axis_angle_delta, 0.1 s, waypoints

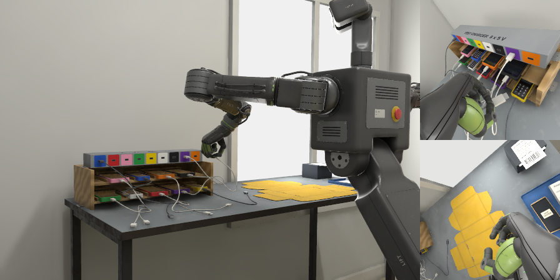R 471 -421 265, -3 91 -41, 55 -33 -77, 8, tips 17 30 107, 18 64 108, 6 44 74, -10 40 66, -21 39 59. L 503 217 159, 16 -15 -98, -49 -87 5, 0, tips 18 -40 106, 19 -49 107, 7 -45 63, -10 -43 56, -22 -41 51. Base. Camera -742 1110 303, 82 -58 -5, -58 -82 1

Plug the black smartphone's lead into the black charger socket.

right position: 0.1 0.0 0.0; rotation: -1.00 0.00 0.07 0.1; gripper: 0.9; thumb: 0.0 0.0 0.0; index: 0.0 0.0 0.0; middle: 0.0 0.0 0.0; ring: 0.0 0.0 -0.1; little: 0.0 0.0 0.0
left position: 0.7 4.4 1.0; rotation: -0.07 -0.03 1.00 14.0; thumb: 0.2 -1.8 -1.2; index: 0.4 1.7 -1.3; middle: 0.0 -0.1 -0.1; ring: 0.0 0.0 0.0; little: 0.0 -0.1 -0.1
base: 0.0 0.0 0.0
